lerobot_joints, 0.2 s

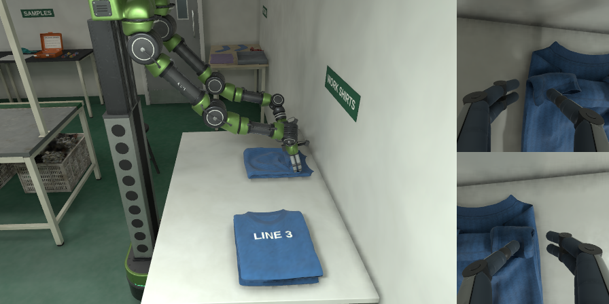R joints -2 35 43 43 -68 73, 715 -128 66, 26 0 -97, 0 -100 0, 42, tips 0 -30 145, 12 29 146, -12 29 146. L joints -4 35 43 43 -67 74, 714 113 66, 26 0 -97, -1 -100 0, 43, tips 0 31 145, 12 -30 146, -12 -30 146. Torso joints 736. Base. Camera 373 -1507 927, 1 87 -49, 100 -2 -3
{"right_j1.pos": -2.2, "right_j2.pos": 35.2, "right_j3.pos": 42.5, "right_j4.pos": 43.4, "right_j5.pos": -67.8, "right_j6.pos": 73.1, "right_grip.pos": 34, "right_thumb_x.pos": 0.0, "right_thumb_y.pos": -30.2, "right_thumb_z.pos": 145.3, "right_index_x.pos": 11.5, "right_index_y.pos": 29.4, "right_index_z.pos": 146.4, "right_middle_x.pos": -11.5, "right_middle_y.pos": 29.4, "right_middle_z.pos": 146.5, "left_j1.pos": -3.6, "left_j2.pos": 35.1, "left_j3.pos": 42.8, "left_j4.pos": 43.3, "left_j5.pos": -67.1, "left_j6.pos": 74.0, "left_grip.pos": 34, "left_thumb_x.pos": 0.0, "left_thumb_y.pos": 30.6, "left_thumb_z.pos": 145.1, "left_index_x.pos": 11.5, "left_index_y.pos": -29.6, "left_index_z.pos": 146.2, "left_middle_x.pos": -11.5, "left_middle_y.pos": -29.7, "left_middle_z.pos": 146.1, "t1.pos": 735.6, "forward.pos": 0.0, "left.pos": 0.0, "turn_left.pos": 0.0}

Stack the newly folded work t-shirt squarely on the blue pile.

{"right_j1.pos": -1.8, "right_j2.pos": 35.2, "right_j3.pos": 42.7, "right_j4.pos": 43.3, "right_j5.pos": -68.2, "right_j6.pos": 72.9, "right_grip.pos": 34, "right_thumb_x.pos": 0.0, "right_thumb_y.pos": -30.3, "right_thumb_z.pos": 145.2, "right_index_x.pos": 11.5, "right_index_y.pos": 28.9, "right_index_z.pos": 146.3, "right_middle_x.pos": -11.5, "right_middle_y.pos": 29.5, "right_middle_z.pos": 146.5, "left_j1.pos": -3.1, "left_j2.pos": 35.1, "left_j3.pos": 42.9, "left_j4.pos": 43.3, "left_j5.pos": -67.6, "left_j6.pos": 73.7, "left_grip.pos": 34, "left_thumb_x.pos": 0.0, "left_thumb_y.pos": 30.9, "left_thumb_z.pos": 145.1, "left_index_x.pos": 11.5, "left_index_y.pos": -29.5, "left_index_z.pos": 146.3, "left_middle_x.pos": -11.5, "left_middle_y.pos": -30.2, "left_middle_z.pos": 146.0, "t1.pos": 735.6, "forward.pos": 0.0, "left.pos": -0.1, "turn_left.pos": 0.0}
